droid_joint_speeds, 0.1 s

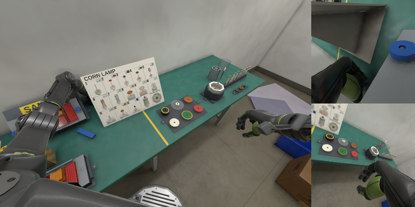R joints 66 81 -66 136 62 -66 47, 392 -266 205, 0 0 -100, 98 22 0, 16, tips 15 32 124, 23 62 125, 6 63 126, -10 40 66, -22 39 59. L joints 48 46 -21 41 65 -73 -108, 553 552 35, 25 43 -87, -29 89 35, 0, tips 21 -44 80, 17 -48 125, 6 -44 75, -10 -40 66, -23 -39 60. Torso joints 452. Base. Head 12 48. Camera 100 17 615, 65 14 -75, 21 -98 0

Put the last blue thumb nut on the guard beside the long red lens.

[0.00, 0.00, 0.00, 0.00, 0.00, 0.00, 0.00, 0.83, 0.000, 0.000, 0.000, 0.000, 0.000, 0.000, 0.000, 0.000, 0.000, 0.000, 0.000, 0.000, 0.000, 0.000, 0.000, 0.02, 0.01, -0.08, 0.00, -0.11, 0.01, 0.04, 1.00, 0.000, 0.000, 0.000, 0.000, 0.000, 0.000, 0.000, 0.000, 0.000, 0.000, 0.000, 0.000, 0.000, 0.000, 0.000, 0.000, 0.000, 0.000, 0.00, 0.00, 0.00]
